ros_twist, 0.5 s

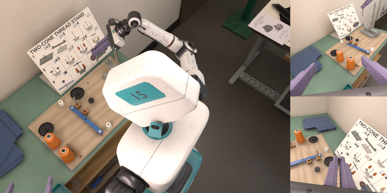R 566 -243 293, 53 58 -62, 74 -67 0, 7. L 367 375 317, 56 -63 -54, -75 -67 1, 128. Base. Camera -78 318 1334, 25 -41 -88, -84 -54 1

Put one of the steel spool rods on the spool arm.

right_twist: {linear: {x: 0.032, y: -0.162, z: -0.130}, angular: {x: 0.00, y: 0.00, z: 0.00}}
right_gripper: {position: 0.000}
left_twist: {linear: {x: 0.000, y: 0.000, z: 0.000}, angular: {x: 0.00, y: 0.00, z: 0.00}}
left_gripper: {position: 0.128}
cmd_vel: {linear: {x: 0.000, y: 0.000}, angular: {z: 0.000}}
